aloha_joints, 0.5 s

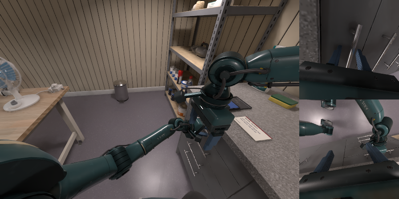R joints 124 21 -111 109 -62 74 -40, 377 -43 1008, 0 0 -100, 89 46 0, 90. L joints 36 -3 -38 61 -116 38 -140, 582 -137 803, 41 -82 -41, -18 36 -91, 40. Torso joints 356. Base. Head 20 36. Camera 111 30 1300, 76 28 -59, 34 -94 0
[0.637, -0.056, -0.670, 1.068, -2.021, 0.670, -2.445, 0.36, 2.164, 0.372, -1.945, 1.906, -1.075, 1.285, -0.691, 0.82, 0.356, 0.000, 0.000, 0.000, 0.350, 0.627]

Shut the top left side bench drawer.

[0.532, 0.106, -0.636, 1.389, -2.082, 0.780, -2.296, 0.36, 2.163, 0.371, -1.946, 1.907, -1.077, 1.284, -0.689, 0.82, 0.357, 0.000, 0.000, -0.001, 0.349, 0.627]
